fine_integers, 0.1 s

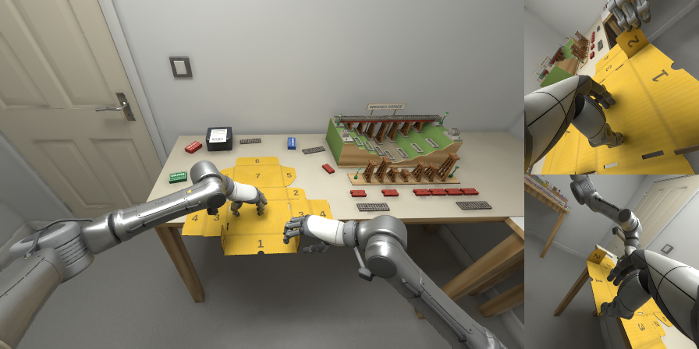R 472 -111 918, 19 38 -90, 40 81 43, 45, tips 14 20 134, 25 81 136, 6 81 136, -11 82 131. L 631 33 869, 16 0 -99, -18 98 -3, 60, tips 12 -12 134, 25 -88 136, 6 -88 136, -11 -89 131. Base. Camera 136 -3 1480, 75 -2 -66, -2 -100 0
47220,-11131,91786,6787,28921,6457,4522,1356,2003,13404,2457,8145,13554,627,8146,13552,-1122,8209,13142,63055,3304,86944,-2741,29718,-247,6039,1220,-1165,13398,2458,-8812,13593,644,-8836,13554,-1091,-8893,13085,0,0,0

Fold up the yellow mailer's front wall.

45613,-9623,90782,8306,27909,7041,4942,1300,1773,13404,2454,8334,13550,623,8339,13548,-1120,8446,13140,63005,3384,86094,-2780,29742,5,6387,1253,-1126,13412,2563,-9413,13645,641,-8846,13554,-1088,-8896,13081,6,-5,-2
